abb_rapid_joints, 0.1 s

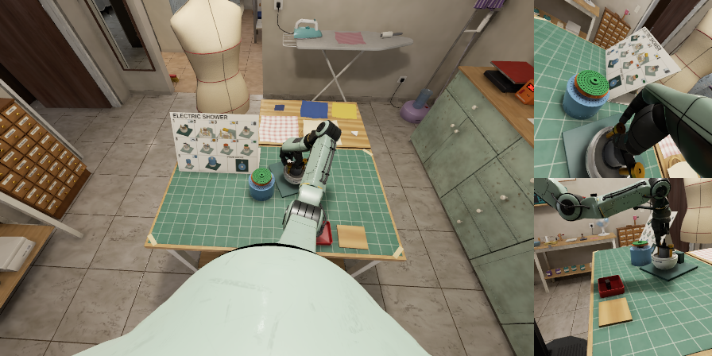R joints 17 39 63 36 -93 -73, 719 -73 1004, -1 0 -100, 50 87 -1, 11, tips 19 35 149, 21 77 150, 8 53 89, -13 48 80. Torso joints 780. Camera 103 3 1750, 58 3 -81, 5 -100 0
MoveAbsJ [17.5,38.6,63.5,35.7,-92.6,-72.6], vmax, fine, tool0;
g_MoveTo 11.1;
Set_thumb [19.4,34.7,148.6];
Set_index [20.6,77.1,149.9];
Set_middle [8.2,52.9,89.3];
Set_ring [-13.3,48.2,79.5];
Set_torso [779.9];

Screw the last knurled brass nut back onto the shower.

MoveAbsJ [16.8,32.7,74.0,31.2,-86.9,-55.7], vmax, fine, tool0;
g_MoveTo 0.0;
Set_thumb [20.4,43.5,146.1];
Set_index [22.1,65.8,147.4];
Set_middle [8.2,52.9,85.3];
Set_ring [-13.3,48.2,75.5];
